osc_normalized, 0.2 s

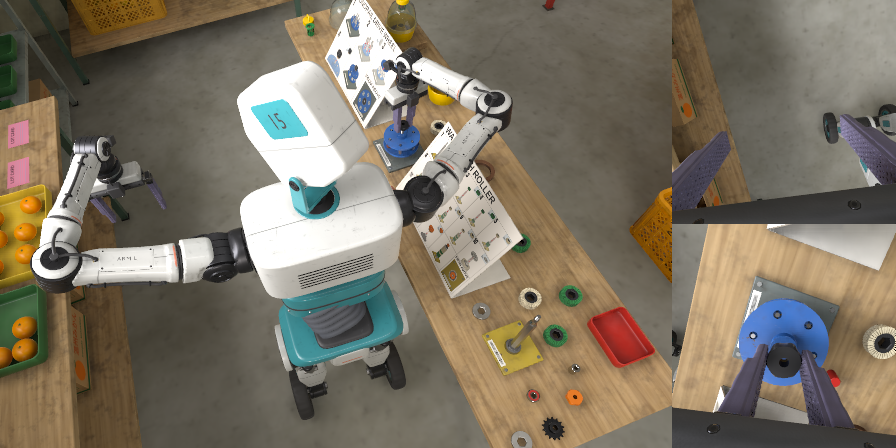R 493 -386 135, 0 0 -100, 24 -97 0, 37. L 355 455 239, 0 0 -100, 0 -100 0, 128. Base. Camera -510 86 1313, 51 -11 -85, -29 -96 -5

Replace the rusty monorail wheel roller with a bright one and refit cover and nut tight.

[0.000, 0.024, 0.098, 0.000, 0.000, 0.000, 0.58, 0.000, 0.000, 0.000, 0.000, 0.000, 0.000, -1.00, 0.000, 0.000, 0.000]
